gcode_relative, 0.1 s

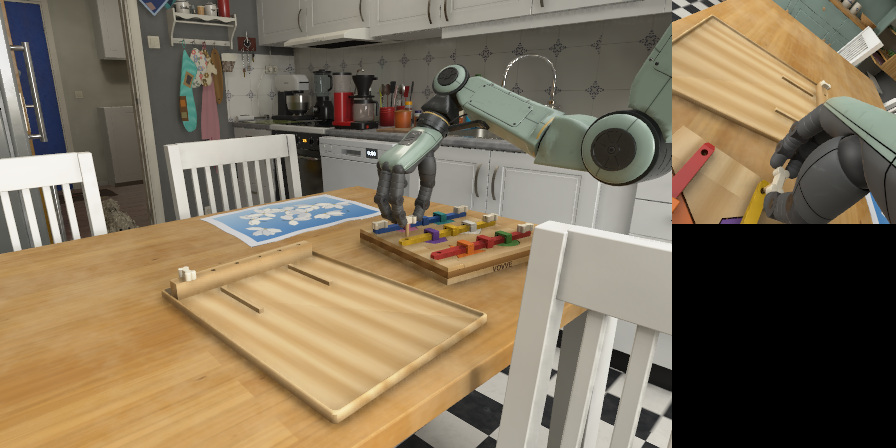R 546 -192 93, 0 0 -100, 63 78 0, 26, tips 19 32 148, 31 78 150, 8 78 150, -13 51 67. Camera 376 633 321, 34 -90 -28, -94 -35 -2

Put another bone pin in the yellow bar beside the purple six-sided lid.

G91 G1 X0.0 Y0.3 Z-2.8 A0.0 B0.0 C0.0 S11.7
